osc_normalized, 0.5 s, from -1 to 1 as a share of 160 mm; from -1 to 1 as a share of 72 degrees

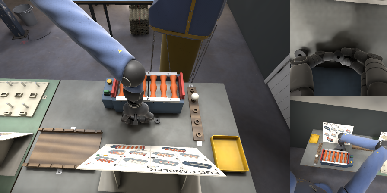R 704 -56 826, 0 0 -100, 30 -95 0, 16, tips 0 -24 158, 15 15 160, -15 15 160. Base. Camera 1013 112 1570, -52 -20 -83, -34 94 -2

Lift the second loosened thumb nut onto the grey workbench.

[0.000, 0.000, 0.000, 0.000, 0.000, 0.000, 0.70, 0.000, -0.077, 0.023, 0.000, 0.076, 0.028, 0.000, 0.069, 0.021, 0.000, 0.000, 0.000]
